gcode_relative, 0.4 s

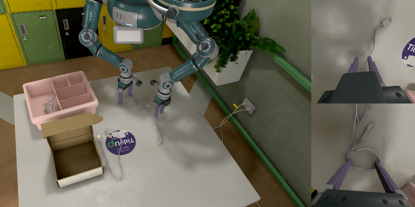R 187 37 763, 0 0 -100, 98 -18 0, 74. L 245 259 810, -1 -5 -100, 92 -40 1, 28. Camera 1058 471 1762, -66 -19 -72, -38 92 10

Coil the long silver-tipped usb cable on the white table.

T1 G91 G1 X0.0 Y0.0 Z0.0 A0.0 B0.0 C0.0 S73.9
T2 G91 G1 X34.4 Y-16.9 Z-0.6 A2.6 B-0.5 C-21.2 S28.0
